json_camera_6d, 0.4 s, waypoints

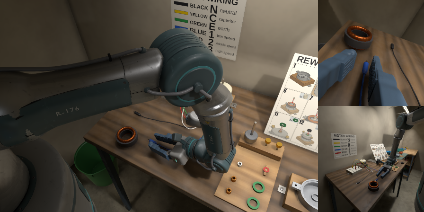R -5 117 852, -74 -12 66, 55 -67 50, 27. Camera 1557, -8 -69 -72
{"arm": {"position": [-0.005, 0.117, 0.852], "rotation": [-0.386, -0.734, -0.559, 0.554, -0.669, 0.496], "gripper": 0.027}}

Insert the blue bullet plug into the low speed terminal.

{"arm": {"position": [-0.005, 0.115, 0.854], "rotation": [-0.387, -0.734, -0.557, 0.554, -0.669, 0.496], "gripper": 0.027}}
